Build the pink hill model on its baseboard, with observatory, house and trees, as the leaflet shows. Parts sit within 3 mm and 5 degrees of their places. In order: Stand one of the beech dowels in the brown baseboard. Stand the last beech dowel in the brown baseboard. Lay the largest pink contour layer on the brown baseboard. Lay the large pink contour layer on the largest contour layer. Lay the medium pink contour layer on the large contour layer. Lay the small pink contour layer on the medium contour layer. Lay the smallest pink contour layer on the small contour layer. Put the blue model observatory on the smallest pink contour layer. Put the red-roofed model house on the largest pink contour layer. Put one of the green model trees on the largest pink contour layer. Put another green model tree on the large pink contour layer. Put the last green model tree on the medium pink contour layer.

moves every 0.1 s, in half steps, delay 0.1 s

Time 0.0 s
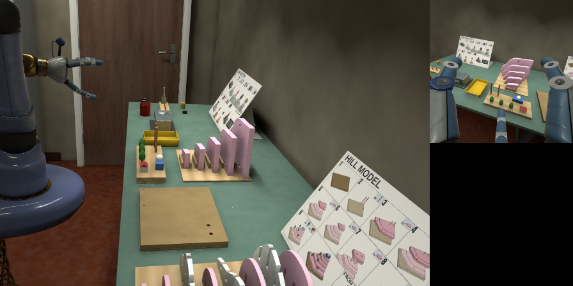C521 R401571570590512542535537414142t500418647i571541647m429541647e374522479

hold
R500496500
R500484500e500484500
R500470500e500468500
R500456500e501458497
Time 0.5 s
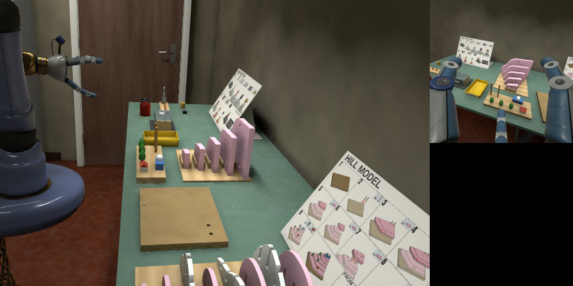C521 R401567570590512542535538414142t500418647i571541647m429541647e374519479

R500446500e503460492
R502450499e502460495
R500456500e500458500
R500460500e499456503
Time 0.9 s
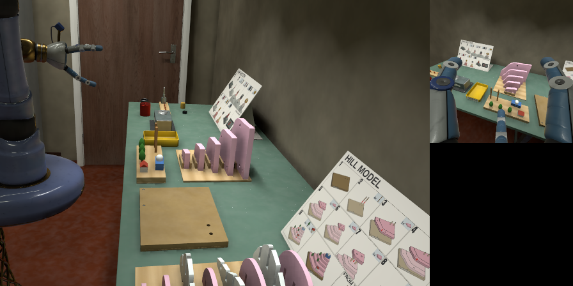C521 R401557570590513542535537414142t500418647i571541647m429541647e374511478

R500458500e498456501
R500458500e500458500
R500458500e500458500
R500458500e500458500
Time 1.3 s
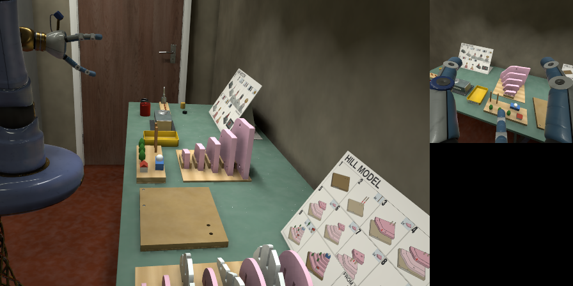C521 R401548570590513542535537414142t500418647i571541647m429541647e374502478

R500460500e499458503
R500470500e497456508
R500486500e497470508
R500496500
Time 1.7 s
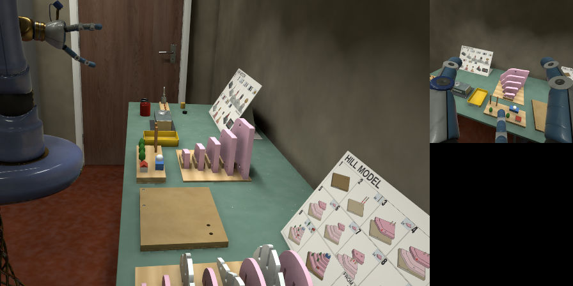C521 R401542570590512542535537414142t500418647i571541647m429541647e374493479

hold
hold
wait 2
R502500499501500502500
R502504499504502505500
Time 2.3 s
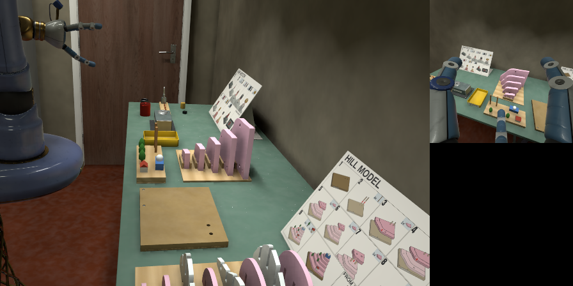C521 R401542570590513542535538414142t500418647i571541647m429541647e374494479

R504508500508506510500
R507514501515510516500
R511520500522512522500
R514526498526516528500
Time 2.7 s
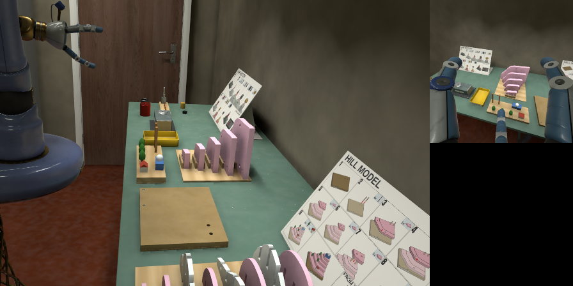C521 R402544570591517538527547416142t500418647i571541647m429541647e373493481

R514532497533522534500
R514538498539526538500
R516542498545532542500
R516544498550538544500
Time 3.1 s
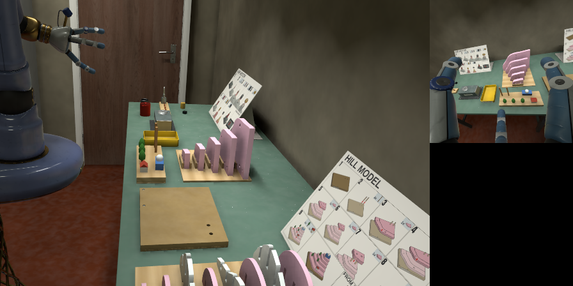C521 R405552569591530529499571430142t500418647i571541647m429541647e371492484

R514548497557546546500
R513550499562554546500
R513552499567562549500
R509554501571570549500
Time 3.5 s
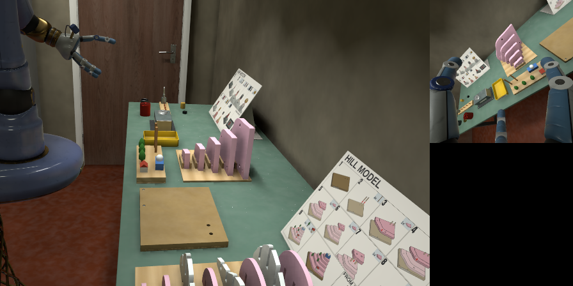C521 R408563568585550515455585474142t500418647i571541647m429541647e369491490

R508552503574576546500
R507550508575584543500
R507550512577594542500
R507546517578600538500
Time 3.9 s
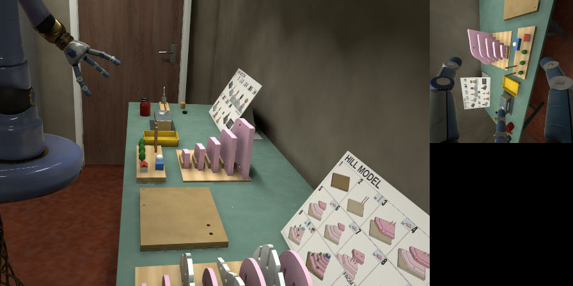C521 R409575569571571502439560551142t500418647i571541647m429541647e368491497

R507544523579606535500
R509538527576610534500
R515534531574616533500
R520530535568616531500
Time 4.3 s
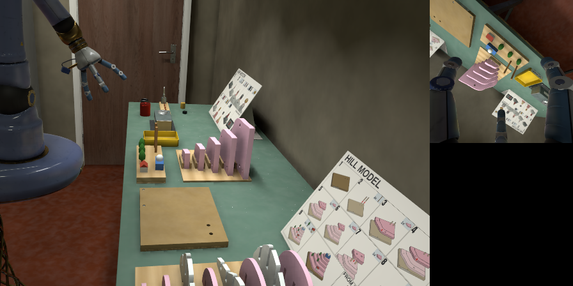C521 R410584574551586498496505600142t500418647i571541647m429541647e368491505

R525526540568620529500
R530520542565622528500
R536514542558618526500
R542512539555616525500e521506526
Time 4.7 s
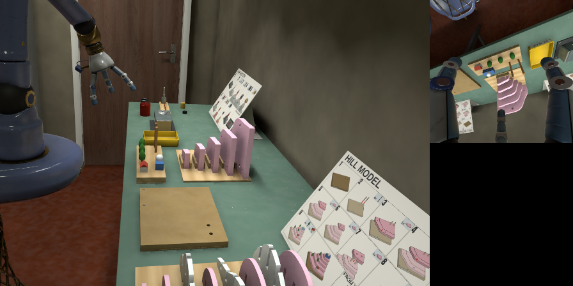C521 R416590582533594504576471559142t500418647i571541647m429541647e371492513

R547508537553612524500e525506520
R551504536549608526500
R552502533546600523500
R555500530541594522500
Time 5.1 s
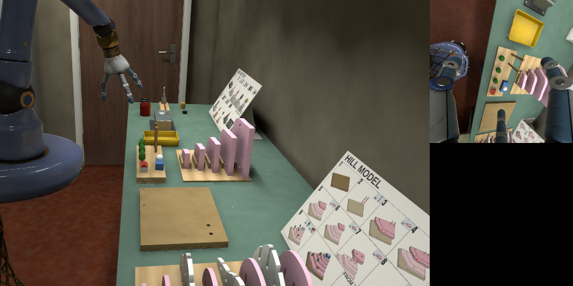C521 R426592591524596516594480474142t500418647i571541647m429541647e376494518

R555498523537586522500
R553496520536580520500
R549496515530570516500e520504507
R546496512528560515500
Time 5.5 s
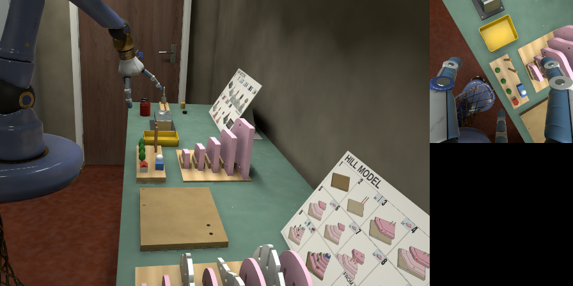C521 R437591596524593527561507421142t500418647i571541647m429541647e380495521

R540498508522550513500
R531496507519540510500
R523496504514530507500
R516498502509520505500
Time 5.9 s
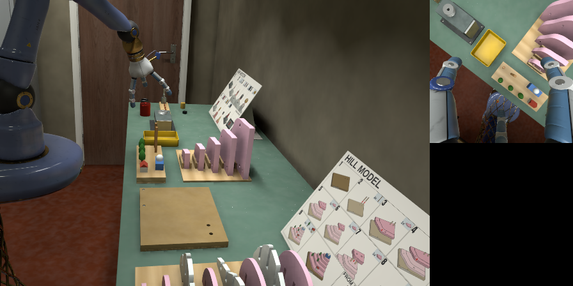C521 R445590598526591532530524408142t500418647i571541647m429541647e382496522

R509500501
R503500501502502499500
hold
R497498499500500500500
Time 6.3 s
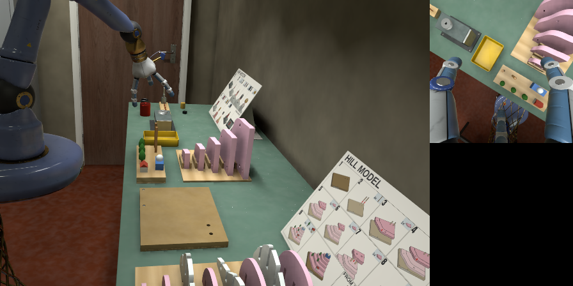C521 R447590598527591533523527407142t500418647i571541647m429541647e382496523

hold
R500502500497500503500t500505500i496498500m504498500
R503508503490500508500t500511500i491495500m509495500
R504514505484500513500t500511500i490494500m510494500
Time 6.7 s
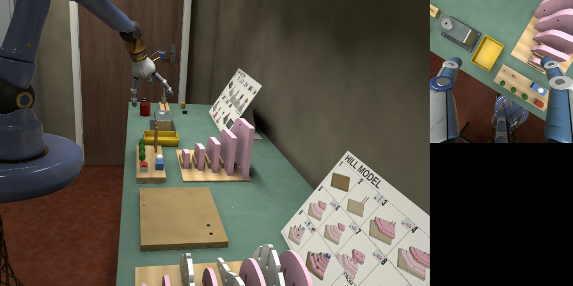C521 R447591598525592531523526406142t500421647i568539647m432539647e383497524

R505518507477502518500t500510500i491495500m509495500
R506528509472502522500t500507500i491495500m509495500
R512546513470500523500t500505500i491495500m509495500
R515564516474500521500t500505500i491495500m509495500
